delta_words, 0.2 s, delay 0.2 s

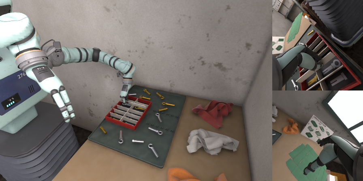R -203 256 316, 0 100 0, 68 0 -73, 81, tips 13 -10 103, 18 89 104, 3 90 105. L -85 587 763, 13 98 15, 34 -19 92, 0, tips 13 -33 105, 21 -43 106, 5 -45 106. Camera 1439, -2 56 83, 100 4 0

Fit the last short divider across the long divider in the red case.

R right 0 L left 2 down 1 near 4 tipnear 3 tipleft 1t501495498i499503499m500502499
